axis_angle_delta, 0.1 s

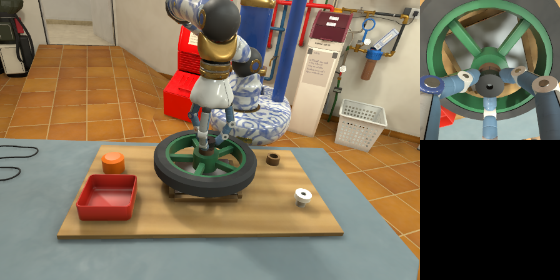R 559 -44 974, 0 0 -100, 56 83 0, 28, tips 0 -22 146, 19 10 146, -19 11 146. Camera 1090 33 1277, -86 -12 -49, -18 98 9

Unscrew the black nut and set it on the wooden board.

position: 0.1 -0.1 0.0; rotation: 0.00 0.00 1.00 26.5; gripper: 1.3; thumb: 0.0 1.6 -0.8; index: -2.2 -1.2 -1.2; middle: 2.1 -1.1 -1.2
